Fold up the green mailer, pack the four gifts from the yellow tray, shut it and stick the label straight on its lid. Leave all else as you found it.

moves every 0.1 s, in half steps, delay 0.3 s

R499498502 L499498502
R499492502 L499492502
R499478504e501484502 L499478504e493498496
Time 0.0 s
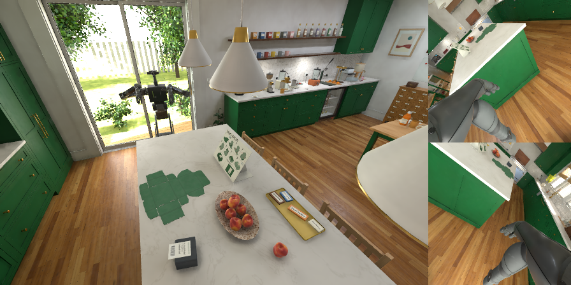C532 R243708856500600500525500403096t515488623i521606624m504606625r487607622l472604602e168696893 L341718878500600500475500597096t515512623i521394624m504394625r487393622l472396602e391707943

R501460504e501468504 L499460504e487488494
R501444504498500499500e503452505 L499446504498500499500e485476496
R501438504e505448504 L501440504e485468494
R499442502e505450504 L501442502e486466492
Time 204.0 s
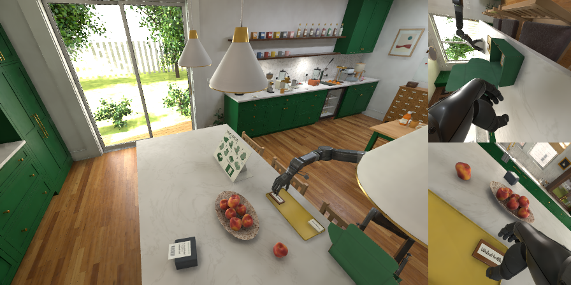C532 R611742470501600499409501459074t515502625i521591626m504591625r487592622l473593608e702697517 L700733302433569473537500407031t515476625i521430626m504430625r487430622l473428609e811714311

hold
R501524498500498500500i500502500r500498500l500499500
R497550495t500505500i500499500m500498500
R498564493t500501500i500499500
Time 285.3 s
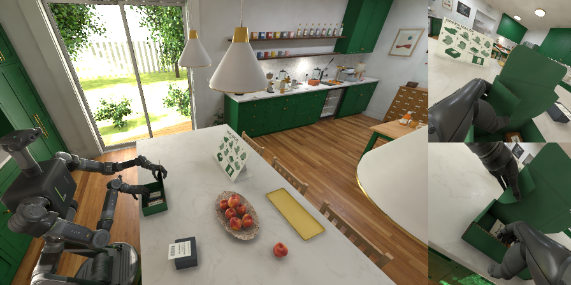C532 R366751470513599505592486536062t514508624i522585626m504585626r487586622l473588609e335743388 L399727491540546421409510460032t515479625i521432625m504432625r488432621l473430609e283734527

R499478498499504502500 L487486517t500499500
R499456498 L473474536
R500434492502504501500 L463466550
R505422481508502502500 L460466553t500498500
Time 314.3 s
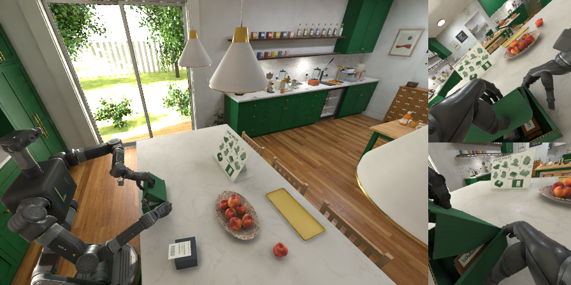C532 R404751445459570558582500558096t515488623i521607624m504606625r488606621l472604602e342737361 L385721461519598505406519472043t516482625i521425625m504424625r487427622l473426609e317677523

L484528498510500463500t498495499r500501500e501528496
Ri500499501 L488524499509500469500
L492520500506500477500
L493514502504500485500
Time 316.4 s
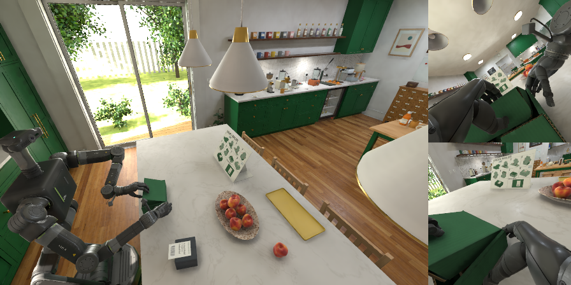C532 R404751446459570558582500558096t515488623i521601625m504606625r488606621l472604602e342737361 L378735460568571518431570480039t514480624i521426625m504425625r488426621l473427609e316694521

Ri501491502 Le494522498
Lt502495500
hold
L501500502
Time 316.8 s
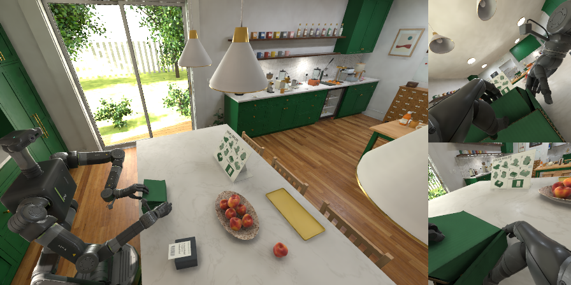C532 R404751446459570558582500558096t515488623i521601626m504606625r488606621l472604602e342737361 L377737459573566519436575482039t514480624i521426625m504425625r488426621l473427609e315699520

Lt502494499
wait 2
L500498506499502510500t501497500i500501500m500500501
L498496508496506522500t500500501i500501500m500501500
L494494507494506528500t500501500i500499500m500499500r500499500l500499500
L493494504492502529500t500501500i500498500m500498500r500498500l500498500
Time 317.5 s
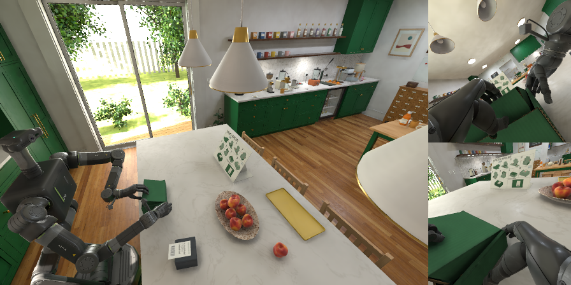C532 R404751446459570558582500558096t515488623i521600626m504606625r488606621l472604602e342737361 L377738459573566519436575482039t514480624i521426625m504425625r488426621l473427609e315700520

Ri500494501 L491494502492500529500t500501500i500497500m500497500r500497500l500497500
Ri500495501 L489496501492500529500t500502500i500497500m500497500r500497500l500496500e497482510
L488498499494500529500t500508500i500492500m500491500r500491500l500490500e500480508
L486500498494500529500t500513500i500485500m500484500r500486500l500487500e500482506
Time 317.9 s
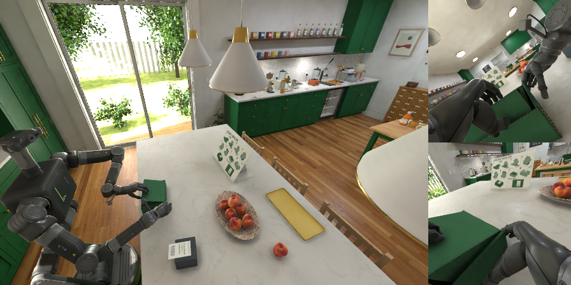C532 R404751446459570558582500558096t515488623i521598626m504606625r488606621l472604602e342737361 L376737460560579514424562481045t514484624i521424625m504423625r488425621l473425609e313697524

Ri500497500 L486502498492500529500t500512500i500484499m500484499r500487500l500489499e498488508
L486504498492500527500i500487499e498490506
Ri500498500 L486508498495500519500m500499500l500497499
Ri499496501 L484516498497500512500t501501500i500501501m500504501
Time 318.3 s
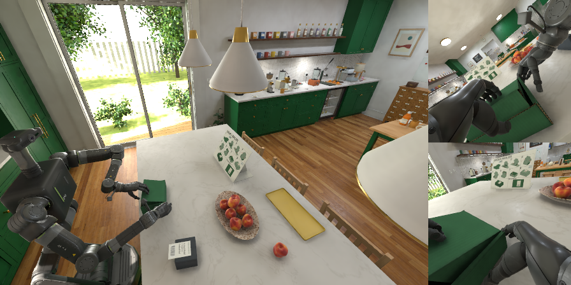C532 R404751446459570558581500558096t515488623i521597627m504606625r488606621l472604602e342737361 L373738459544589510413545479066t514493625i521411626m504411625r487413622l473412610e313694525

Ri499495502 L484520498498500508500i500506501m500506501
Ri499496501 L486520498498500506500m500507501r500501500
Ri500499500 L490518499498500506500i500504500m500507500
Ri500501499 L492516500498500506500i500502500l500499500
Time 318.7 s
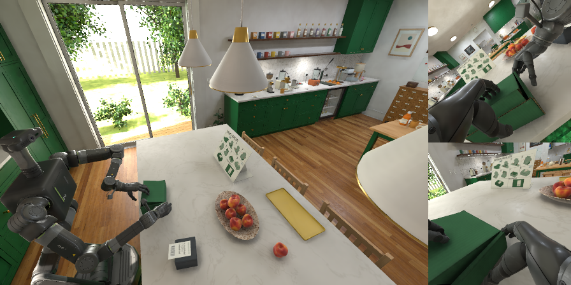C532 R404751446458570558581500558096t515488623i521596627m504606625r488606621l472604602e341737361 L371740459533594507409534477078t515497625i521404625m504404625r487408621l473409608e313693526

Ri501506498 L494516500498500508500
Ri501509497 L496514501498500506500m500504500
Ri501511497 L496514501498500506500
Ri500512497 L496512501498500506500m500503500
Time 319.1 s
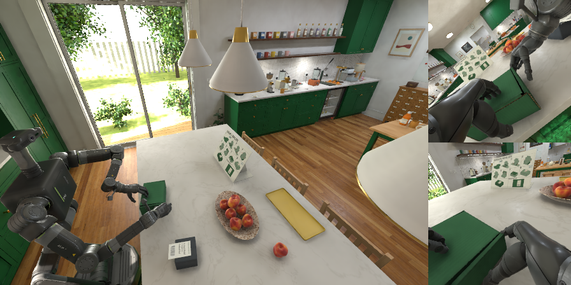C532 R404751446458570558581500558096t515488623i520592628m504606625r488606621l472604602e342737361 L369744458529595507407530477073t515497625i521409625m504409625r487409621l473408608e312695526

Lm500502500
hold
hold
L498508501m501503501
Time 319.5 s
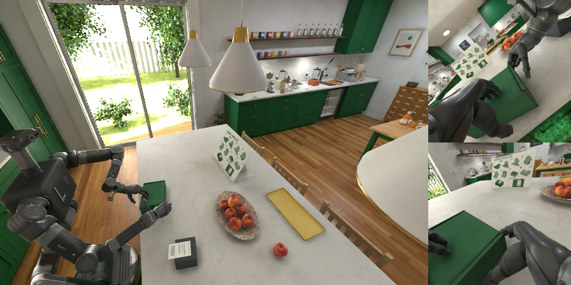C532 R404751446458570558581501558096t515488623i521601626m504606625r488606621l472604602e341737361 L369745458527596506407527477073t515497625i521409625m504409625r488409621l473408608e312696526

hold
Lm501503502
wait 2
R505484483498516499500t500505501i500495501m500494500r500493500l500496502 L498488501t500495500i500505500m500507501r500506500l500506501e504484501
R511468460499530498500t500510502i500489501m500489500r500488500l500492504 L498466501499502502500t500490500i500511500m500512500r500512500l500512501
R513446433499536496500t500512501i500490500m500488500r500487500l500492504 L499446504501502498500t500489500i500512500r500512500l499511500
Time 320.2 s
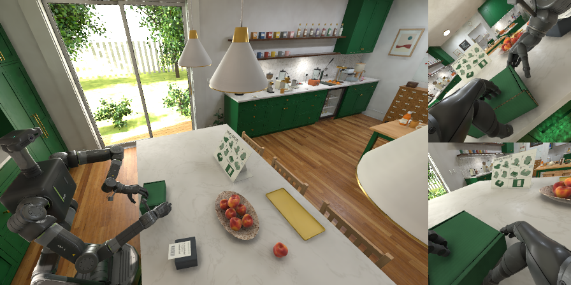C532 R404751446458570558581500558096t515488623i521604625m504606625r488606621l472604602e342737361 L368745458527596506407528477073t515497625i521409625m504409625r487409621l473408608e312696526

R507434417498532493500t500513500i501494499m500488500r500487500 L498438508499504496500t500489500i500512500m500511500r500511500
R503438407492526485500t500510500i501493499m500488500r500487500l500494503 L502442523495512495500t500491500i500505500m500505500r500505500l499500499
R501456407486522477500t500510500i500490500m500488500r500487500l500493503 L510450540493522494500t500498500i500504500m500505500r500504500l500502500
R502472411481518470500t500512500i500489500m500488500r500488500l500491502e464492434 L515462552491526495500t500497500
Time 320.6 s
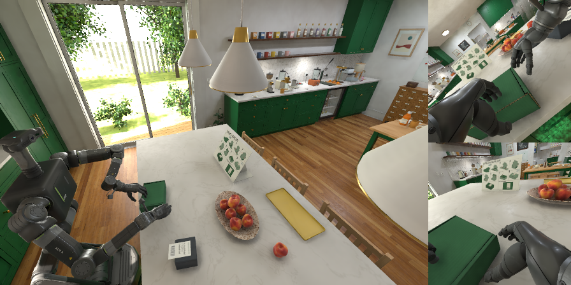C532 R406747439468571563589500545083t515497625i520593627m504597625r488595621l472597606e339738354 L369741458527596506406527478055t515489625i521419625m504419625r488419621l473420610e313693527

R501480415480516467500t500510500i500489500m500489500r500495500l500488501 L516474554491528495500i500503500
R501482415480516467500t500509500i500495500m500495500r500495500l500489500 L516482554491528495500t500491498i500506499m500503499e433482562
R499482413480516467500t500502500i500495500m500496500l500497500 L516484554491530495500t500498500i500501500m500501500e432480556
R499484415478516467500t500503500i500497500l500496500 L514484554491530495500t500501500i500498500m500499500
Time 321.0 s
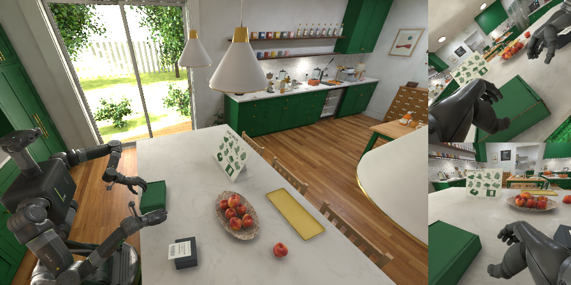C532 R408738423486577562594492532061t515508625i521585626m504584625r488581621l472591609e334735340 L370732463530595501406530486043t515483625i521425626m504425625r488425622l472422609e305687536

R499484415478516467500t500502499 L516482554491530495500
R500484417480516467500t501511498i500493499m500496499 L514484554491528495500
R500484417480516467500t500502500i500498500m500499500 L516484554491528495500
R500486417478516467500t500499501i500501500 L516486554490528497500
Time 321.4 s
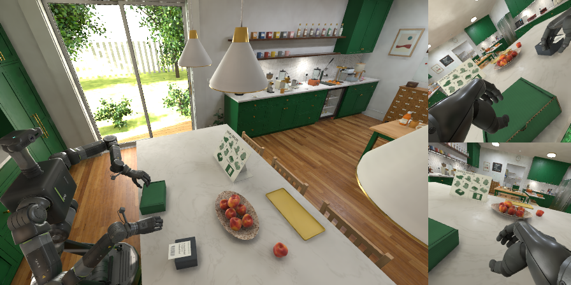C532 R409735404513586549594473523043t515518625i521576626m504575625r488575621l472580610e325733329 L374728474531594488405532504036t515479624i521428625m504427625r488425622l473423609e293684548

R500486419478516467500i500503500 L517484550490528497500
R500492432483512472500 L513486543490526497500e489428501
R502496447488510478500t500499500 L513486537493518496500e497436497
R504498457489508480500 L513488535495514495500e493488502
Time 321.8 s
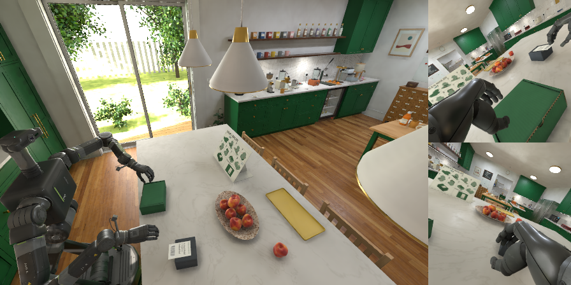C532 R410732387537586535588456518036t515522624i521572625m504573625r488575621l472577609e315732321 L377726483530593477408535520040t515480624i521426625m504426625r488425622l473423609e283679553

R507502460491508479500 L512488532495514496500e487544511
R515518463492510475500 L510492538494520498500
R522528465494510469500 L511488543492524498500
R536552477498508464500 L514486546493528496500
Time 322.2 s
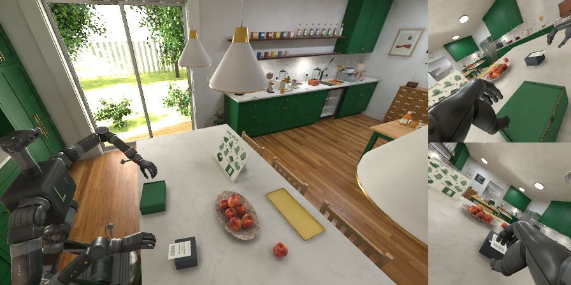C532 R412731375553582523581443517039t515520625i521574625m504573625r488575621l472577609e306733318 L380723491529591469413538531040t515480624i521426625m504426625r488425622l473423609e281669554

R544570490502504463500 L516484546491528495500
R535560501503502474500 L512488532493520496500
R518528503502500486500 L506494516497510497500
hold
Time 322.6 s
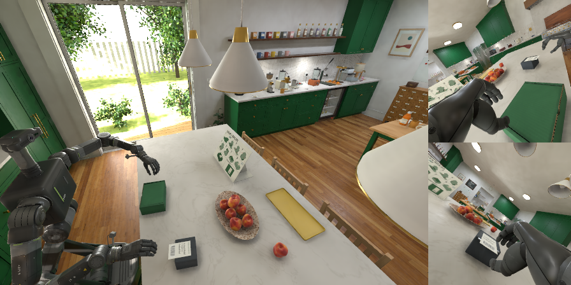C532 R417736368569571516569429515039t515520625i521574625m504573625r488575621l472577609e299740324 L383721498525589461418541541040t515480624i521426625m504426625r488425622l473423609e280683555

hold
hold
hold
hold
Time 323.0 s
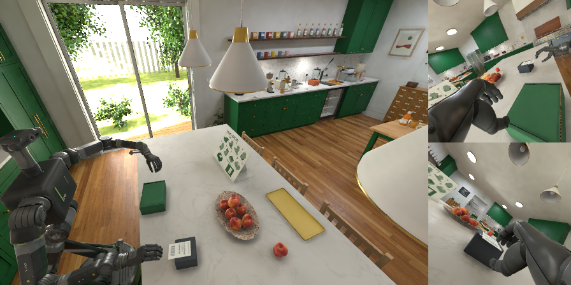C532 R422743368577562517560421514039t515520625i521574625m504573625r488575621l472577609e297746332 L385720503523587456423544547040t515480624i521426625m504426625r488425622l473423609e281688553

R500500500 L498496499
hold
hold
hold
R522500504
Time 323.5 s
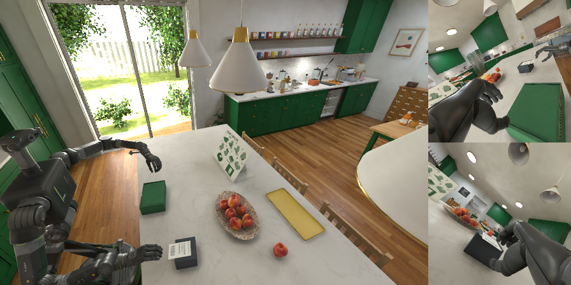C532 R422743368577562517560421513039t515520625i521574625m504573625r488575621l472577609e297746332 L384720502523587456423543547040t515480624i521426625m504426625r488425622l473423609e281688553

R543504508500498500500
R555504511
R551504512
R544500512
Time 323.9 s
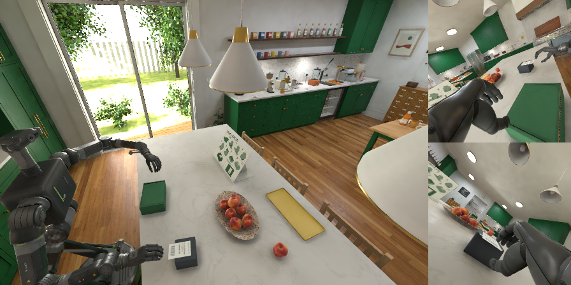C532 R424744368577562517560421513039t515520625i521574625m504573625r488575621l472577609e298746332 L384719502523587457423543547040t515480624i521426625m504426625r488425622l473423609e281688554

R539498509
R525498507
hold
hold
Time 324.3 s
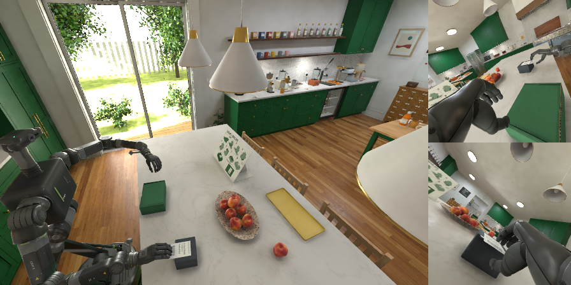C532 R434745371576562518560421514039t515520625i521574625m504573625r488575621l472577609e308745334 L384720502523587457423543547040t515480624i521426625m504426625r488425622l473423609e281688554

hold
hold
hold
Rt500506500i500495500m500495500r500496500l500496500
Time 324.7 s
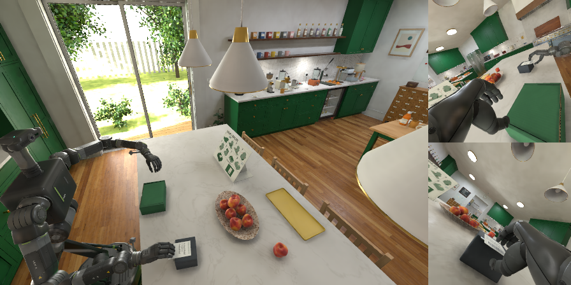C532 R437745371577562518560421514039t515520625i521574625m504573625r488575621l472577609e312744335 L384720502523587457423543547040t515480624i521426625m504426625r488425622l473423609e281688554

hold
Rt500506500m500495500r500496500l500496500
Rt500505500i500496500m500495500r499496500l500495500
Rt500505500i500496500m500495500r499496500
Rt500505500i500496500m500495500r500496500l500495500
